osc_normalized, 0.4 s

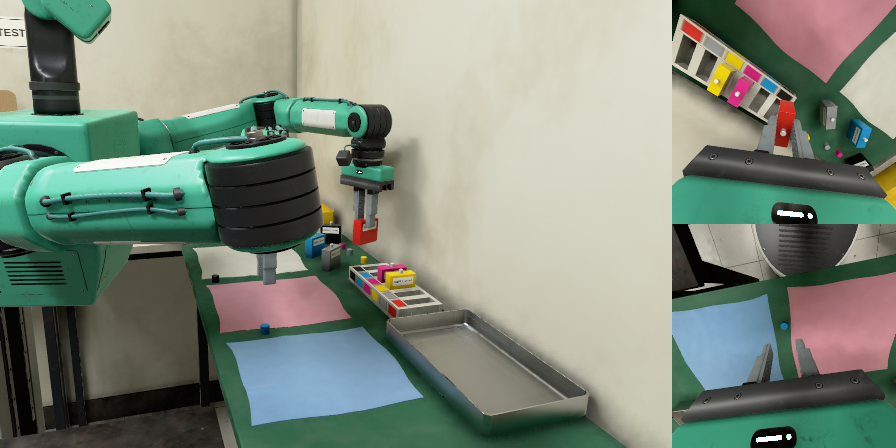R 400 -99 111, 0 0 -100, -23 97 0, 34. L 608 146 140, -1 1 -100, -63 78 1, 21. Base. Camera 409 -997 428, 12 96 -25, 99 -11 2

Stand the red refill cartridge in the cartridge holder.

[0.000, -0.002, 0.000, 0.000, 0.000, 0.000, 0.38, 0.196, -0.525, 0.003, 0.000, 0.004, -0.331, 0.70, 0.000, 0.000, 0.000]
